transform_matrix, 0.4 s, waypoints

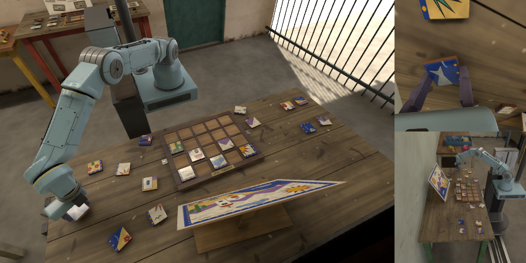R -386 -514 30, -1 1 -100, 84 55 0, 51. Base. Camera -113 -899 656, 22 63 -75, 93 -37 -4
matrix: -0.546 0.838 -0.009 -0.386 0.838 0.546 0.010 -0.514 0.014 -0.002 -1.000 0.030; gripper: 0.051
base: 0.000 0.000 0.000

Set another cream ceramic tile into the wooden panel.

matrix: -0.634 0.773 -0.011 -0.328 0.773 0.634 0.008 -0.493 0.013 -0.003 -1.000 0.066; gripper: 0.046
